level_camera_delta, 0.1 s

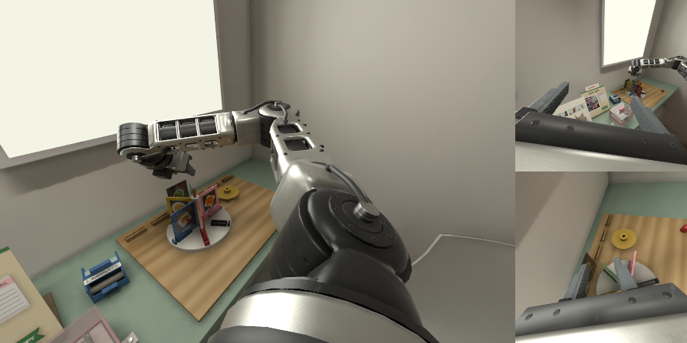R -223 279 521, 9 70 71, 99 3 -15, 44. L -329 34 -229, -30 11 95, 94 22 27, 110. Base. Head -70 28. Camera 472, 0 47 88, 100 0 0

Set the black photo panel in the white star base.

R481506522498518501500 L500500500500500500500 B500500500 E501500
